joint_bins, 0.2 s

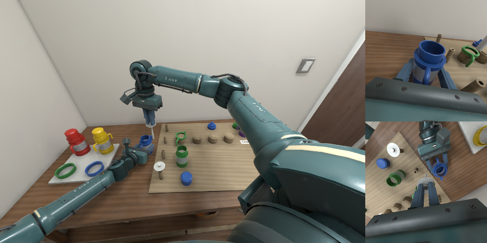R joints 97 33 -85 77 -86 100 -78, 542 -186 1039, 0 1 -100, 84 55 0, 12. L joints 60 6 -89 66 -9 -15 -104, 595 -159 866, 63 -72 -30, -76 -66 -1, 57. Torso joints 388. Base. Head -35 34. Camera 102 -51 1334, 68 -47 -56, -57 -82 0

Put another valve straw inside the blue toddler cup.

127 100 126 81 123 126 107 0 128 128 128 128 128 128 128 110 128 128 128 128 128 128
